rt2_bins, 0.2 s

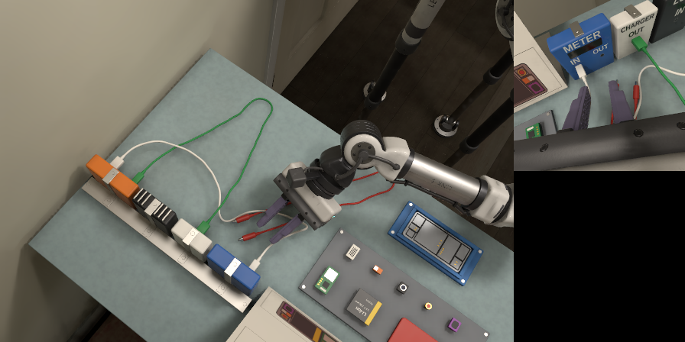R 778 -248 76, 70 -33 -63, -43 -90 0, 27. Camera 997 -216 944, -33 -11 -94, -45 89 5

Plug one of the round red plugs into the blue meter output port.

0 113 125 122 127 128 110 193
